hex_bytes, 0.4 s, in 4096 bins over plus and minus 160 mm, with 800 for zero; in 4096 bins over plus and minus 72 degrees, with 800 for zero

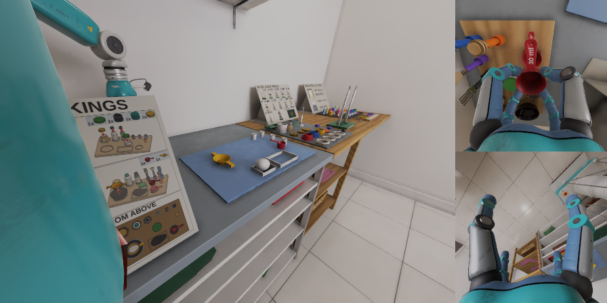R 506 -55 -173, 0 100 0, -64 0 77, 126, tips 0 -73 123, 72 0 123, 0 72 123, -72 0 123. L -339 125 519, 0 100 1, 100 0 10, 41, tips 0 27 123, 27 0 123, 0 -27 123, -27 0 123. Base. Head 50 25. Camera 292, 0 42 91, 100 0 0

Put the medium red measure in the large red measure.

8008008008008008000008008008008008008008008008008008008007DC800B8980080D7F9CA6800800800800800800800800800800800800800800800800800
